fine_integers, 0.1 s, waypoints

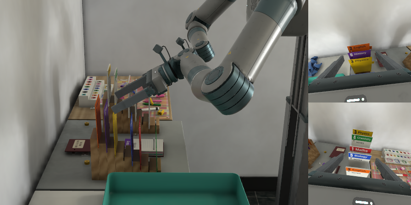R 489 -188 212, 88 0 -47, -1 -100 0, 128. L 576 190 262, 87 -1 -50, -1 -100 0, 128. Base. Camera 477 1567 760, -1 -94 -34, -100 1 1
48938,-18790,21191,26957,-123,16127,12790,57571,19028,26189,27183,-91,15684,12779,0,0,0

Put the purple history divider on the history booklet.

48921,-18797,21194,26989,-97,16112,12790,59602,19053,24914,27297,-91,15506,12779,0,-2,-1
